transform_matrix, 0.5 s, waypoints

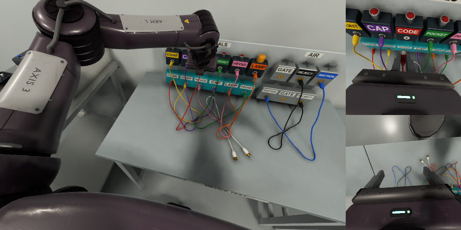R 344 -385 381, 0 0 -100, 0 100 0, 110. L 699 29 199, 64 0 -77, -1 -100 0, 13. Base. Head 14 52. Camera 128 16 584, 60 15 -79, 24 -97 0
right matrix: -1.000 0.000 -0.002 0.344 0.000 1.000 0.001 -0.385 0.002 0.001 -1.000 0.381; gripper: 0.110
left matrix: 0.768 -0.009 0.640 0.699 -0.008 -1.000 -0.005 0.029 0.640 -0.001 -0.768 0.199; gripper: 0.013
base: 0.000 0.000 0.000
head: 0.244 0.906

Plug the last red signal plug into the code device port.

right matrix: -1.000 0.000 -0.003 0.344 0.000 1.000 0.002 -0.385 0.003 0.002 -1.000 0.381
left matrix: 0.764 -0.009 0.645 0.731 -0.006 -1.000 -0.007 0.021 0.645 0.001 -0.764 0.185; gripper: 0.000
head: 0.243 0.906
